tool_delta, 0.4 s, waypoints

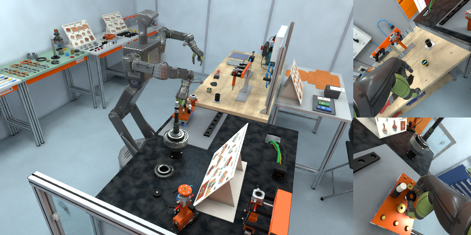R 74 870 1498, -1 100 -1, -32 -1 -95, 17, tips 17 24 107, 17 68 108, 7 44 65, -10 42 57, -22 41 52. L 200 767 2071, 0 100 0, -84 0 54, 34, tips 15 -13 124, 15 -80 125, 6 -43 74, -10 -40 66, -21 -39 60. Base. Camera 1834, 2 54 84, 100 -3 0

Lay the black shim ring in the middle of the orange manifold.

R500501501501501500485t499502499i501496499m500500500r500500500l500500500 L500500500500500500501t500500500i501501499m500500500r500500500l500500500
